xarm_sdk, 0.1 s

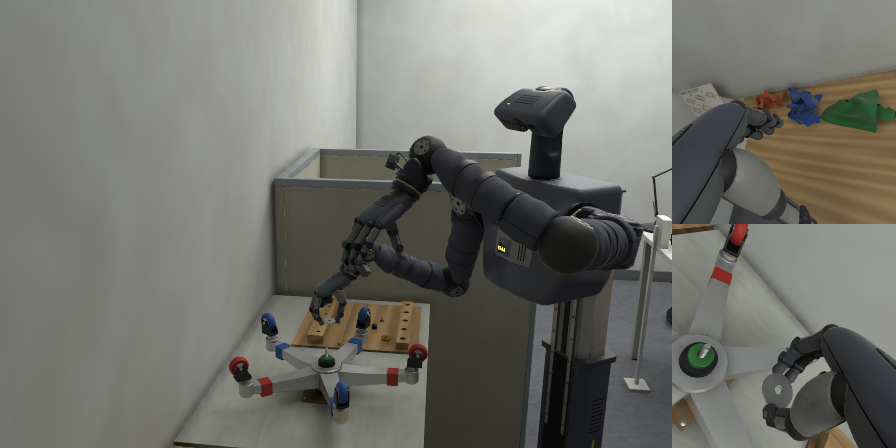R 401 -420 931, 0 0 -100, 95 -32 0, 30, tips 16 23 125, 24 68 125, 7 68 125, -10 43 56, -22 42 51. L 546 95 1279, 0 0 -100, -100 0 0, 96, tips 15 12 123, 21 -106 124, 4 -106 125, -13 -107 122, -28 -104 102. Base. Camera 1134 1150 1672, -42 -87 -26, -90 43 0
right.set_servo_cartesian([401.3, -420.3, 930.9, 180.0, 0.0, 71.6])
right.set_gripper_position(264)
right.move_thumb(15.6, 23.4, 124.6)
right.move_index(23.9, 68.5, 125.2)
right.move_middle(6.5, 68.0, 125.2)
right.move_ring(-10.2, 42.8, 55.9)
right.move_little(-21.8, 41.8, 51.0)
left.set_servo_cartesian([546.0, 95.2, 1279.5, -180.0, 0.0, -90.0])
left.set_gripper_position(850)
left.move_thumb(15.1, 12.0, 123.1)
left.move_index(21.1, -105.7, 124.2)
left.move_middle(4.0, -106.2, 125.3)
left.move_ring(-12.5, -106.9, 121.5)
left.move_little(-28.1, -104.4, 102.2)
base.move(0.0, 0.0, 0.0)

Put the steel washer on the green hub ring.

right.set_servo_cartesian([429.9, -371.1, 928.8, 179.9, -0.2, 71.7])
right.set_gripper_position(136)
right.move_thumb(16.0, 35.3, 122.3)
right.move_index(23.4, 63.7, 124.2)
right.move_middle(6.4, 61.5, 123.2)
right.move_ring(-10.3, 43.1, 55.5)
right.move_little(-21.4, 41.8, 51.1)
left.set_servo_cartesian([546.0, 95.3, 1279.6, -180.0, 0.0, -90.0])
base.move(0.1, -0.1, 0.0)
